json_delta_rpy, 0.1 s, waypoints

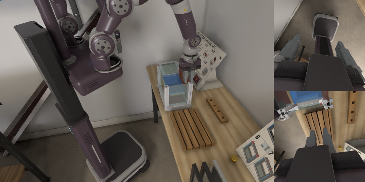R 392 -381 261, 0 0 -100, 82 -57 0, 20. L 288 132 323, 0 0 -100, 0 -100 0, 94. Base. Camera -227 -806 813, 43 64 -64, 77 -63 -12

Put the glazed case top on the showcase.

{"right": {"position": {"x": 0.2, "y": -0.4, "z": -0.2}, "rotation": {"roll": -0.2, "pitch": -0.1, "yaw": 0.4}}, "left": {"position": {"x": 0.0, "y": -0.1, "z": 0.0}}, "base": {"forward": 2.1, "left": -0.6, "turn_left": -0.3}}
